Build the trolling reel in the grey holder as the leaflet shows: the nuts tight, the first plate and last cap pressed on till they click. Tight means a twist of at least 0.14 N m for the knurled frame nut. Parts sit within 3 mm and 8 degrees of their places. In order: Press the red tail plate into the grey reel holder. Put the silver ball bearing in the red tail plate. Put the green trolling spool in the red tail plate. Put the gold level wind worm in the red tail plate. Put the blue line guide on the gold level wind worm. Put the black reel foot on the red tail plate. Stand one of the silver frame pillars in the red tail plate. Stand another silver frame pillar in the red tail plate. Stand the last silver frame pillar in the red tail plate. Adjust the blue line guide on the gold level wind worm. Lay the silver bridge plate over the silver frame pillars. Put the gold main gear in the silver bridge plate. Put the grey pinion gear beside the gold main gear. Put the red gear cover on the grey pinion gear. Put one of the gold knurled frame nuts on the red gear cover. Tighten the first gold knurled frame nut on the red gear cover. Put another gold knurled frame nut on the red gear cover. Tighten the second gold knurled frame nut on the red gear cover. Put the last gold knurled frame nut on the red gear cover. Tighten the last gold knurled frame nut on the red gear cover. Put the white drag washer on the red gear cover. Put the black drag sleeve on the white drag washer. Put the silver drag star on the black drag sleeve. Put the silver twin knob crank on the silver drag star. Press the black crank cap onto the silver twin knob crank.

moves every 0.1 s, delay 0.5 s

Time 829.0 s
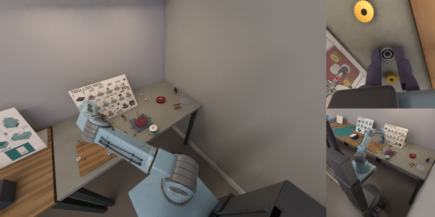C544 R382675384516598506534501406020e424602320

R515459501500492500500e504465487
R525460503500490500500
R532465504500489499500
R537471504500488499500
R540475504500487500500
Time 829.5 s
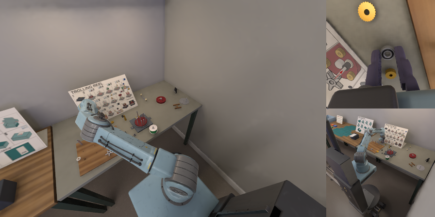C544 R383669384516598507536501407020e425595319

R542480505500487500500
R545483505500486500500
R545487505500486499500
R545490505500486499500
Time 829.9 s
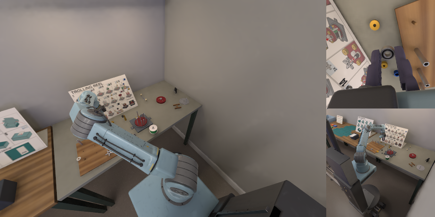C544 R395653385515598509550501414020e430577313

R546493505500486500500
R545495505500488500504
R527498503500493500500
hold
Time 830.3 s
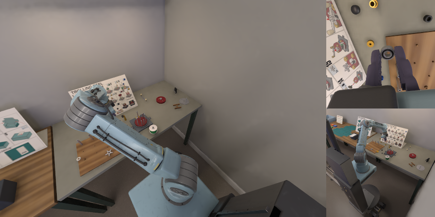C544 R414644387512598512567501426020e439562311

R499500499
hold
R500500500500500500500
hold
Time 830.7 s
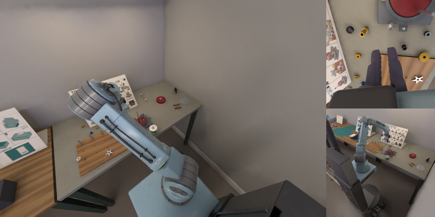C544 R433642389510598514580501440015e448551313

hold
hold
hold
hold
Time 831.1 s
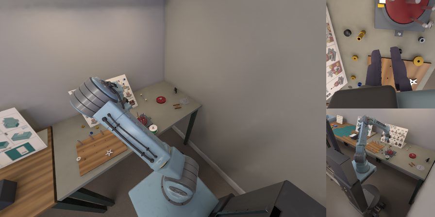C544 R433642389510598515580501440015e448551313

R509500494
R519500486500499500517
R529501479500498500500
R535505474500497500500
